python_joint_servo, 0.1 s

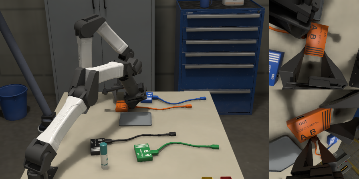R joints 65 64 35 51 96 62, 298 267 20, 30 41 -86, -9 91 40, 21. L joints -35 2 138 54 68 57, 246 309 14, 3 -44 -90, -100 -8 0, 55. Camera 502 -1209 756, -12 91 -40, 99 12 -2
right.servo_j([1.139, 1.111, 0.613, 0.892, 1.675, 1.090])
right.gripper.move(0.021)
left.servo_j([-0.606, 0.040, 2.405, 0.939, 1.183, 0.995])
left.gripper.move(0.055)

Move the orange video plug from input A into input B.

right.servo_j([1.140, 1.125, 0.582, 0.918, 1.671, 1.098])
right.gripper.move(0.011)
left.servo_j([-0.606, 0.038, 2.405, 0.938, 1.185, 0.994])
left.gripper.move(0.045)
